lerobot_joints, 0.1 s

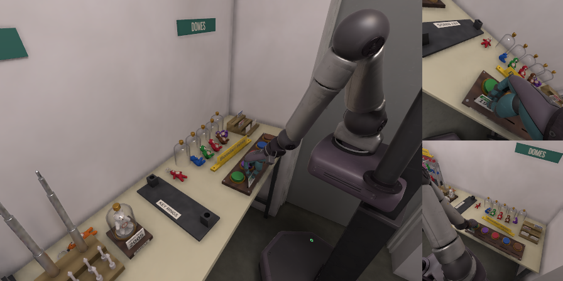R joints -80 42 -30 137 16 -21 30, 315 236 915, -2 0 -100, 97 25 -2, 0, tips 15 42 123, 23 53 125, 6 53 125, -10 42 56, -22 41 51. Torso joints 777. Base. Camera -43 797 1499, 62 -57 -54, -68 -73 0
{"j1.pos": -80.2, "j2.pos": 41.7, "j3.pos": -29.8, "j4.pos": 137.3, "j5.pos": 16.5, "j6.pos": -21.5, "j7.pos": 30.5, "grip.pos": 0, "thumb_x.pos": 14.8, "thumb_y.pos": 41.8, "thumb_z.pos": 123.4, "index_x.pos": 23.5, "index_y.pos": 52.5, "index_z.pos": 125.4, "middle_x.pos": 6.3, "middle_y.pos": 52.8, "middle_z.pos": 125.0, "ring_x.pos": -10.1, "ring_y.pos": 41.8, "ring_z.pos": 56.1, "little_x.pos": -21.8, "little_y.pos": 40.9, "little_z.pos": 51.1, "t1.pos": 777.3, "forward.pos": 0.0, "left.pos": 0.0, "turn_left.pos": 0.0}

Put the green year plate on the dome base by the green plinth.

{"j1.pos": -84.0, "j2.pos": 45.6, "j3.pos": -30.2, "j4.pos": 138.8, "j5.pos": 21.4, "j6.pos": -28.8, "j7.pos": 31.9, "grip.pos": 0, "thumb_x.pos": 23.3, "thumb_y.pos": 87.4, "thumb_z.pos": 89.6, "index_x.pos": 16.8, "index_y.pos": 27.4, "index_z.pos": 110.7, "middle_x.pos": 3.6, "middle_y.pos": 28.2, "middle_z.pos": 108.4, "ring_x.pos": -10.2, "ring_y.pos": 42.0, "ring_z.pos": 56.0, "little_x.pos": -21.1, "little_y.pos": 40.2, "little_z.pos": 51.8, "t1.pos": 777.3, "forward.pos": 0.0, "left.pos": 0.0, "turn_left.pos": 0.0}
